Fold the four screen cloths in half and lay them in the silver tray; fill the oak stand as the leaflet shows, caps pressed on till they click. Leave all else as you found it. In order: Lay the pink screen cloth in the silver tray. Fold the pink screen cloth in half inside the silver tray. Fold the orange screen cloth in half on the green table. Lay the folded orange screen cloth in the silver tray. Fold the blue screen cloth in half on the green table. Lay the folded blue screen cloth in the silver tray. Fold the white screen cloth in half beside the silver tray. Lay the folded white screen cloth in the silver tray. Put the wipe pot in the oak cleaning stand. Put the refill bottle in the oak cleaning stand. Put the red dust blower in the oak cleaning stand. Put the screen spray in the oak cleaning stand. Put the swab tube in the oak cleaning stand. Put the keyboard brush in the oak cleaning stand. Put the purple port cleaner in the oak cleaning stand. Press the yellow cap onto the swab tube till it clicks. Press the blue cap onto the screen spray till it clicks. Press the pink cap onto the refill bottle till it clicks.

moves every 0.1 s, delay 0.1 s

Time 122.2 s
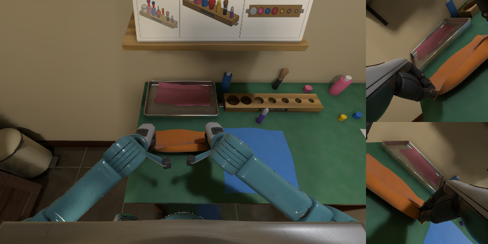C558 R521634311500600505501495600000t515540626i521550626m504548624e580608245 L472634310500600505499505400000t515460625i521449626m505451626e416609239 E500557

R500483503504501499500 L500483505504500500500
R500483504504501499500 L500483506505500500500
R500483505505500500500 L500483506505500500500
R501484505505500500500 L500484506505500500500
R501485506505500500500 L501484507505500500500
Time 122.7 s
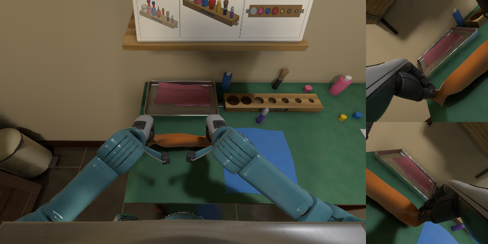C558 R521625314500599514502486599000t515540626i521550626m504548624e579608247 L472625314500599514499514401000t515460625i521449626m505451626e417609242 E500557

R500485507506500500500e502498507 L500485507505500500500
R500487507506500500500 L500487507505500500500
R500489506505500500500 L500489508505500500500
R500491507504500500500 L501491509505500500500
R500492509505500500500 L500492510505500500500
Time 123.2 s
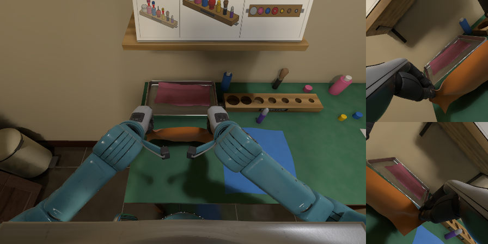C558 R521618318500597523502477597000t515540626i521550626m504548624e579607250 L472618318500597523499523403000t515460625i521449626m505451626e417608245 E500557

R500493510505500500500 L500493510505500500500e497497506
R500494510505500500500 L500494511505500500500
R501495508504500500500 L500495509504500500500
R501497506 L500497506
R500498503501500500500 L500499503501500500500
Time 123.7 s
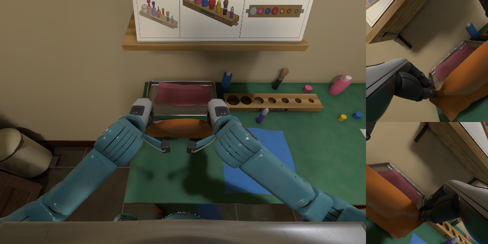C558 R521615323501595530502470595000t515540626i521550625m504548624e579606251 L472615323500595530499530405000t515460625i521449626m505451625e417608247 E500557

L500500501
L500500500
R500500500
hold
hold
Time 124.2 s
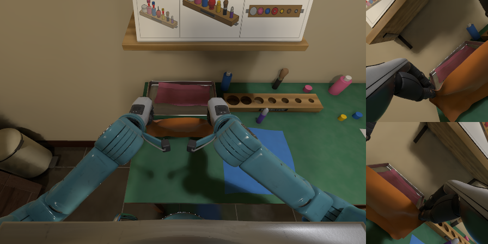C558 R521615323501595531502469595000t515540626i521550625m504548624e579606252 L472615324500595531499531405000t515460625i521449626m505451625e417608248 E500557

hold
hold
hold
hold
hold
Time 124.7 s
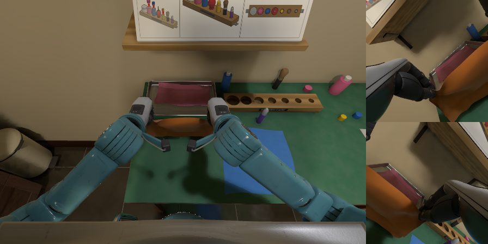C558 R521615323501595531502469595000t515540626i521550625m504548624e579606252 L472615324500595531499531405000t515460625i521449626m505451625e417608248 E500557

hold
hold
hold
R500502505 L500502505
R500505510 L500505510501500500500
R500507515501500500500 L500507515
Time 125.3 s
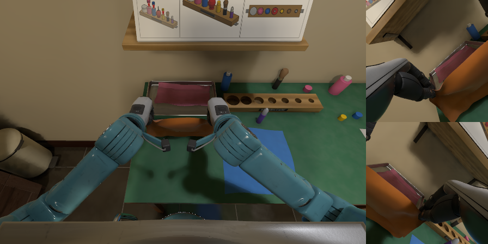C558 R521615324501595531502469595000t515540626i521550625m504548624e579606252 L472615325500595531499531405000t515460625i521449626m505451625e417607248 E500557

R500508518 L500508519
R500509521 L500508521501500500500
R500509522501500501500 L500509522
R501508522e500496510 L500509522
R501508522501500500500e500496511 L500508521501500499500
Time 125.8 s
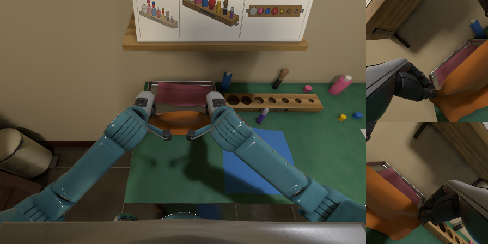C558 R521619334500595532502468595000t515540626i521550625m504548624e578605256 L472619335499595532499532405000t515460625i521449626m505451625e419607252 E500557

R501507521e498496511 L500506521
R500506520 L500505520
R500504520 L500505520
R500504520 L500505520
R500504520 L500504521499500500500
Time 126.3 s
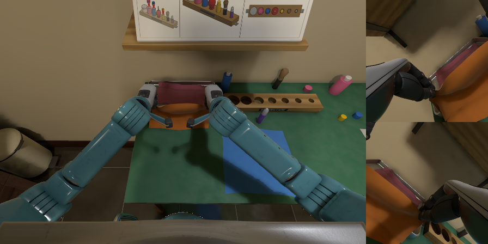C558 R522623345501595532502468595000t515540626i521550625m504548624e577603262 L472623346500595532499532405000t515460625i521449626m505451625e421605258 E500557

R500504520499500500500 L501504520
R501504520 L501504519e503494514
R500504518 L500504518
R500504517 L500504518499501500500
R500503517499500500500 L500503517
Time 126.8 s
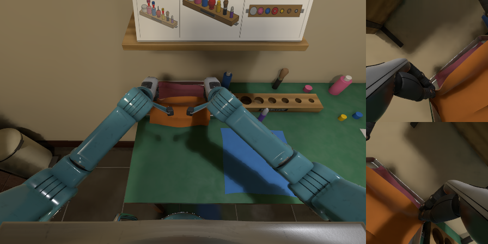C558 R522625356501595531502469595000t515540626i521550625m504548624e573601267 L472625356500595531499531405000t515460625i521449626m505451625e424602265 E500557

R500503516 L500502516499500500500
R500503516499500501500 L500503515
R501503515 L500503515
R501502514499500500500 L500503514499500500500
R500503513 L500503513
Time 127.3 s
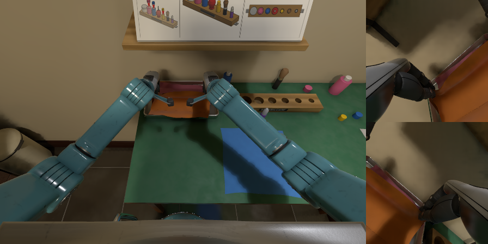C558 R522627365500596529502471596000t515540626i521550625m504548624e570598273 L472627365500596529499529404000t515460625i521449626m505451625e427600271 E500557

R500504512499500500500 L500504512499500500500
R500506511498500500500 L500505512499500500500
R500506511 L500505511498500500500
R500507510499500500500 L500506510498500500500
R500508509498500500500 L500508509498500500500
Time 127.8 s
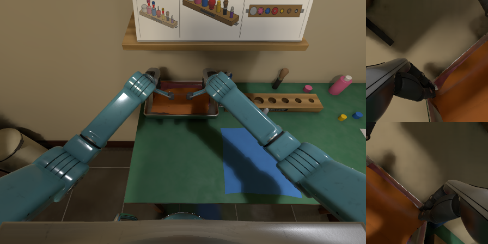C558 R522629371501596527502473596000t515540626i521550625m504548624e567595277 L473629372500596527499527404000t515460625i521449626m505451625e430597276 E500557

R500508508498500500500 L500509508498500500500
R500508508498500500500 L500509508
R500509508 L500509507499500500500
R500508507499500500500 L500508507499500500500
R500509506 L500508507499500500500
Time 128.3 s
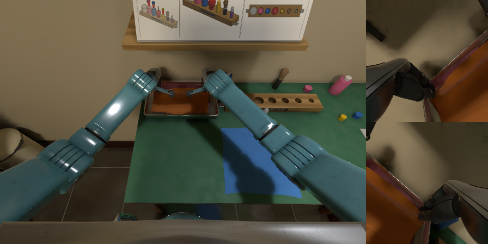C558 R522634375501597523502477597000t515540626i521550626m504548624e564593280 L473634376500597523499523403000t515460625i521449626m505451625e433594279 E500557

R500508507499500501500 L501509507499500500500
R501509507 L500509507499500500500
R501509507499500500500 L500509507
R500509506 L500509506
R499507505 L500507505500500500500
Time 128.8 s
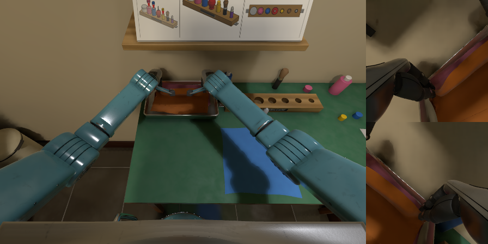C558 R522639379500598521502479598000t515540626i521550626m504548624e560591283 L473639380500598521499521402000t515460625i521449626m505451626e436592282 E500557

R500505504 L500505504
R500504503 L500504503
hold
hold
hold
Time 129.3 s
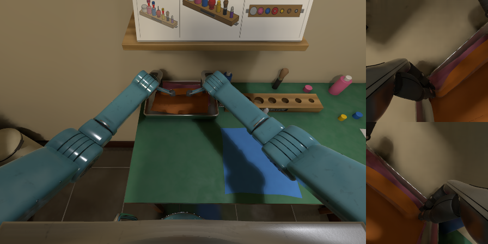C558 R522642381500598521502479598000t515540626i521550626m504548624e558589284 L473642382500598521499521402000t515460625i521449626m505451626e438590283 E500557

R500497497 L500497497
R500493494e509503497 L500494493
R500490491e512504496 L500492491
R500489489 L499491489
R500487488501500500500 L499489488
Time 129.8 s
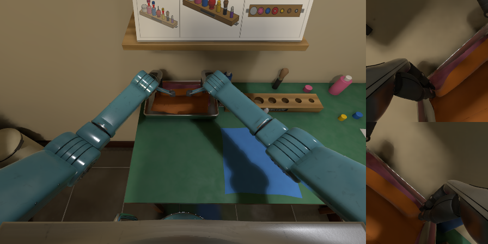C558 R522639379500598521502479598000t515540626i521550626m504548624e561591283 L473639379500598521499521402000t515460625i521449626m505451625e436592282 E500557

R501487487 L500489487501500500500
R500487487 L500489487
R500489488 L500491487e490504493
R500490488501500500500 L500492488
R500490488 L500493488500500500500
